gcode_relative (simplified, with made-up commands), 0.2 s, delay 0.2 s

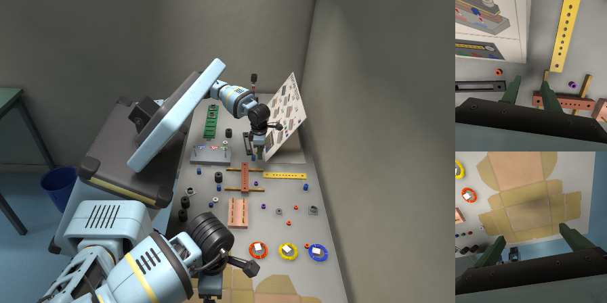R 341 -364 278, 0 0 -100, 0 -100 0, 110. L 493 355 76, 10 0 -100, -12 -99 -1, 41. Base. Camera 388 -695 983, -3 76 -65, 100 4 0

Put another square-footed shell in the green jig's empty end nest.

T2 G91 G1 X28.7 Y-37.1 Z0.0 A0.1 B-0.7 C0.0 S41.3
